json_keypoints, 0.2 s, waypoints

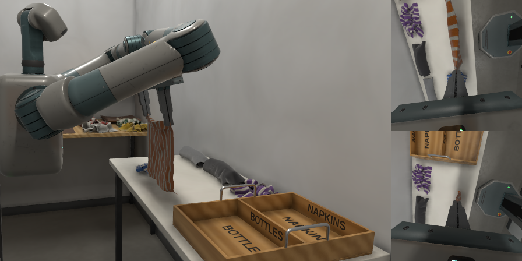R 453 -129 277, 20 0 -98, -98 0 -20, 2. L 453 131 278, 20 1 -98, -98 0 -20, 2. Base. Camera 47 -1274 445, 40 90 -16, 92 -40 4
{"right": {"points": [428.4, -128.7, 394.6, 463.3, -128.5, 279.2, 441.8, -128.5, 274.8]}, "left": {"points": [428.8, 130.3, 395.2, 442.3, 130.9, 275.5, 463.7, 130.9, 279.9]}, "base": [0.0, 0.0, 0.000]}

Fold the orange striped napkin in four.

{"right": {"points": [420.5, -126.5, 407.0, 454.6, -126.3, 291.5, 435.0, -126.3, 287.5]}, "left": {"points": [419.2, 132.0, 406.5, 434.3, 132.3, 287.1, 453.9, 132.3, 291.2]}}
